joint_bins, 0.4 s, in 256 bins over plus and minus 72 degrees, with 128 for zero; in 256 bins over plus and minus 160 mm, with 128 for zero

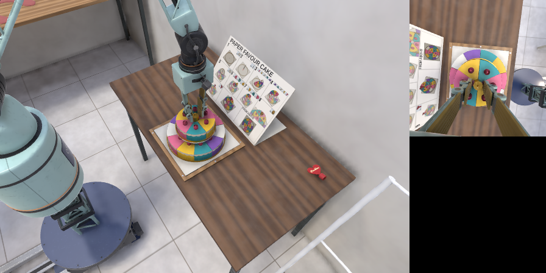R joints 17 37 124 -1 19 76, 630 -189 172, 1 -1 -100, -100 5 -1, 36. Torso joints 201. Base. Camera 265 -797 971, 33 49 -80, 83 -56 0

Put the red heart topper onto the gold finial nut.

131 123 124 125 132 129 61 128 128 128 128
